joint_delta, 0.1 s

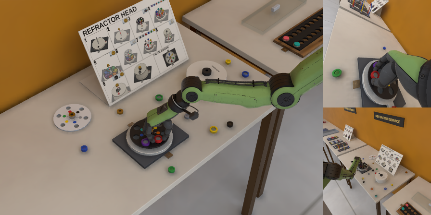R joints 37 -8 57 -58 -10, 678 -53 58, 0 1 -100, 97 23 1, 21, tips 16 28 124, 24 65 125, 6 64 126, -11 43 56. Torso joints 827. Base. Camera 537 1045 1286, 8 -71 -70, -99 -13 1

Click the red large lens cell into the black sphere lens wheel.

R501501490510505485t502518495i499491498m500491496r500500500 B500500500
